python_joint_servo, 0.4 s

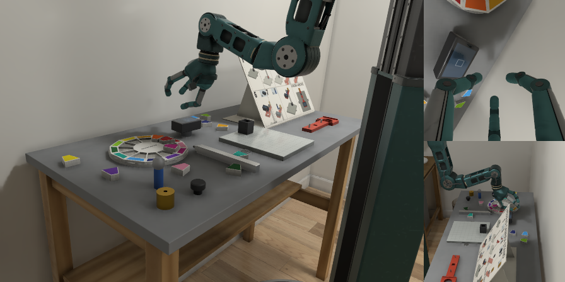R joints 30 3 108 3 -105 -3, 458 -196 119, 66 -28 -70, 62 -32 72, 52, tips 0 -34 153, 29 17 152, -30 17 152. Torso joints 775. Base. Camera 163 774 317, 18 -93 -32, -98 -20 5
arm.servo_j([0.515, 0.053, 1.881, 0.046, -1.836, -0.055])
arm.gripper.move(0.052)
arm.move_thumb(0.000, -0.034, 0.153)
arm.move_index(0.029, 0.017, 0.152)
arm.move_middle(-0.030, 0.017, 0.152)
torso.move(0.775)
base.move(0.000, 0.000, 0.000)

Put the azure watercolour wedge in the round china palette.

arm.servo_j([0.562, 0.160, 1.744, -0.154, -1.841, -0.366])
arm.move_thumb(0.000, -0.035, 0.153)
arm.move_middle(-0.030, 0.018, 0.153)
